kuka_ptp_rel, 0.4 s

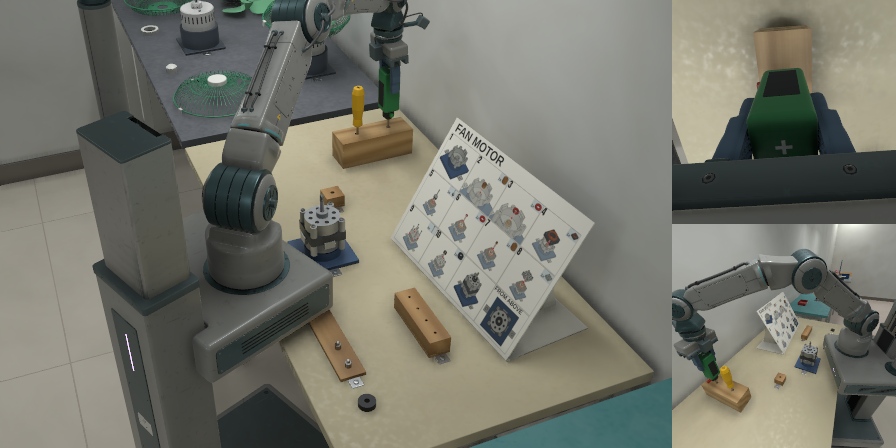R joints -29 50 -17 59 12 70 34, 688 223 188, 5 -2 -100, -34 -94 0, 42. Torso joints 473. Base. Camera -666 -1029 1112, 55 59 -59, 73 -69 -1

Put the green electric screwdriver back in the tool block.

PTP_REL {A1 -0.01, A2 -0.15, A3 0.05, A4 0.59, A5 0.08, A6 -0.79, A7 -0.09}
GRIP(55.9)
